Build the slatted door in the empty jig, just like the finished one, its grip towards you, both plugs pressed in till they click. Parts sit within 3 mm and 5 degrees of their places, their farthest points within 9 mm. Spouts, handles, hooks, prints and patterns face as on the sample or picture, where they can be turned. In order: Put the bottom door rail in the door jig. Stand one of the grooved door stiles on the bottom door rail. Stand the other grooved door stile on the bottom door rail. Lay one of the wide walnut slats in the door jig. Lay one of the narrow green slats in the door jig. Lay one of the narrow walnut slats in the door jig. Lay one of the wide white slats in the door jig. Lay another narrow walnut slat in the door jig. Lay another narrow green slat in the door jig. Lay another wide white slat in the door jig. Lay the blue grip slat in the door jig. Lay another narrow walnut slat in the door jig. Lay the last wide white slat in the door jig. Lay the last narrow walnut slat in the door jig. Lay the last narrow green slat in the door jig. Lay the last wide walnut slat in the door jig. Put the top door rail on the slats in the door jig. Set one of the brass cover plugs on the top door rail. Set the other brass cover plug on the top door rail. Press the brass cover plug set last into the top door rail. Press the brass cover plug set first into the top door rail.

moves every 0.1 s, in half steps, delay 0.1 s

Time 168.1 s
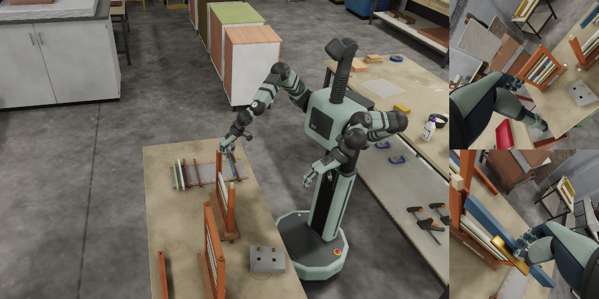C537 R510756584514599505403515480007t513529604i520549605m505549605r492536547e569674638 L586707486500600500598500521081t513510603i518411604m503411605r489410602e662673532

R488488467500496502500
R494524487
R498536500498498500500
R500534504
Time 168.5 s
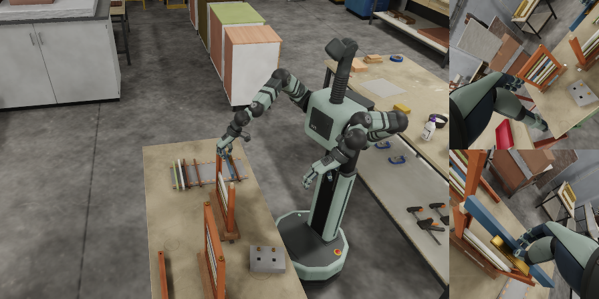C537 R507753575514599506404515477007t513529604i520549605m505549605r492536547e569679632 L586707486500600500598500521081t513510603i518411604m503411605r489410602e662673532

R501532506
R500526504
R502514504
R502504504
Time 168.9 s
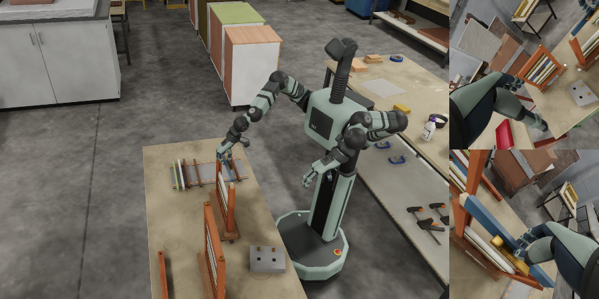C537 R507760575514599506404515476007t513529604i520549605m505549605r492536547e567681631 L586707486500600500598500521081t513510603i518411604m503411605r489410602e662673532

hold
hold
hold
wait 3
Rt500512496i499493497r500501500
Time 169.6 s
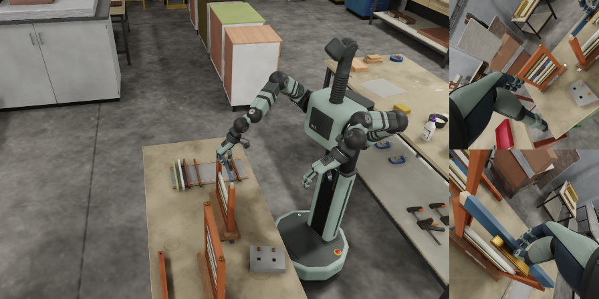C537 R507761575514599506404515476007t513529604i520549605m505549605r492536547e567681631 L586707486500600500598500521081t513510603i518411604m503411605r489410602e662673532

R501498506
hold
hold
hold
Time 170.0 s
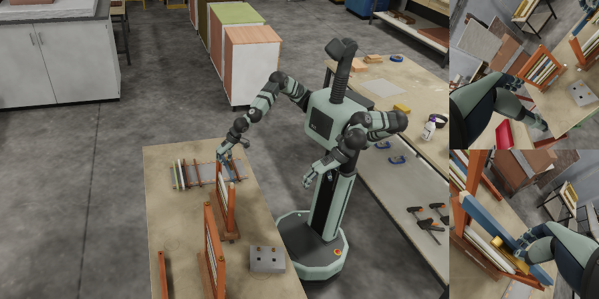C537 R507761575514599506404515476007t512529604i520549605m505549605r492537547e567681631 L586707486500600500598500521081t513510603i518411604m503411605r489410602e662673532

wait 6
R500506504504506498500
R498512502505510495500
R498510500
R498508502
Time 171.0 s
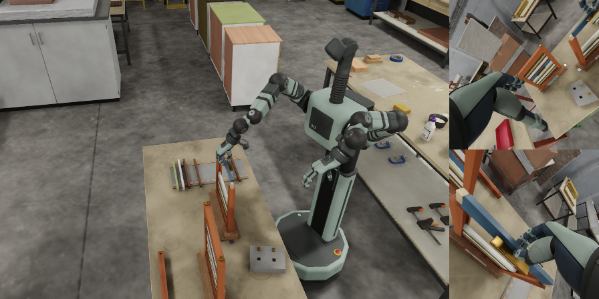C537 R506762575515599507404517479007t512529604i520549605m505549605r492537547e567684629 L586707486500600500598500521081t513510603i518411604m503411605r489410602e662673532

R494504503
R494502503498500502500
R502504504498500512500
R511508507497500521500
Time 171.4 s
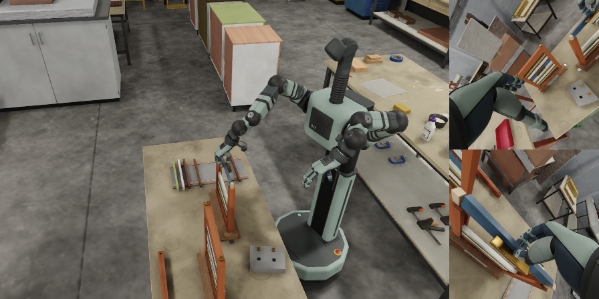C537 R505764574516598507403517481007t512529604i520549605m505549605r492537547e566685628 L586707486500600500598500521081t513510603i518411604m503411605r489410602e662673532

R509502505496500515500e502496502
R504498503
hold
R500500504
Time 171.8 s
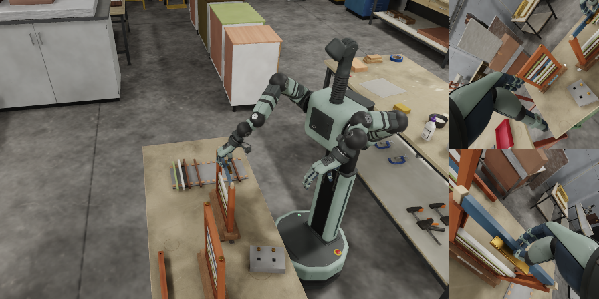C537 R506765575506600505402507480007t512529604i520549605m505549605r492537547e567683629 L586707486500600500598500521081t513510603i518411604m503411605r489410602e662673532

Rt502512496
hold
hold
R502518504500500504500
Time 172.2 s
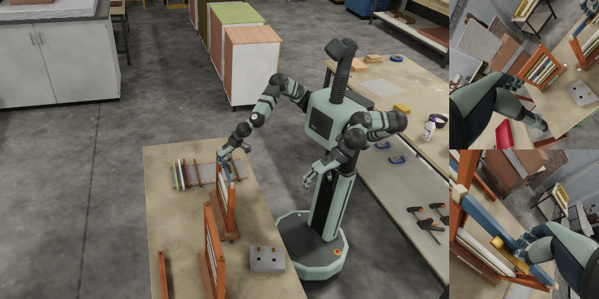C537 R506765575506600505402507480007t512529604i520549605m505549605r492537547e567683629 L586707486500600500598500521081t513510603i518411604m503411605r489410602e662673532

R503538506499500508500
R505554505497502508500
R502560504499502506500
R502566504499500504500
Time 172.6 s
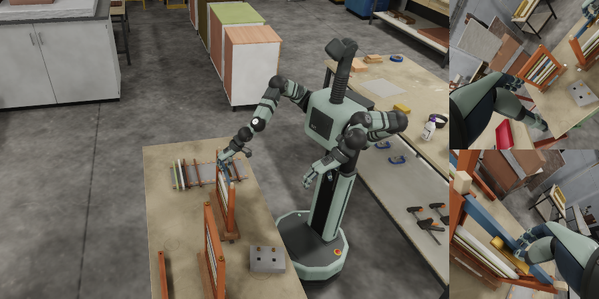C537 R506773575502600504402502481007t512529604i520549605m505549605r492537547e566686628 L586707486500600500598500521081t513510603i518411604m503411605r489410602e662673532

R502564504
R502562504
R500558504
R500548504
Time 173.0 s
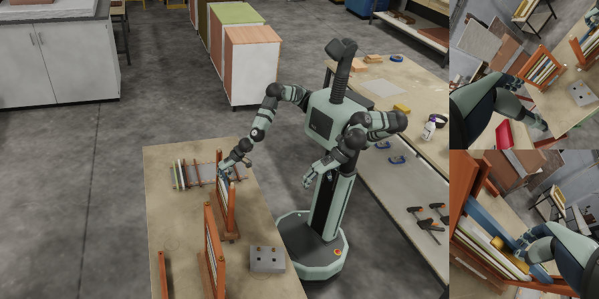C537 R507786575500600503402500480007t512529604i520549605m505549605r492537547e563694624 L586707486500600500598500521081t513510603i518411604m503411605r489410602e662673532

R502534502
R502518502
hold
hold
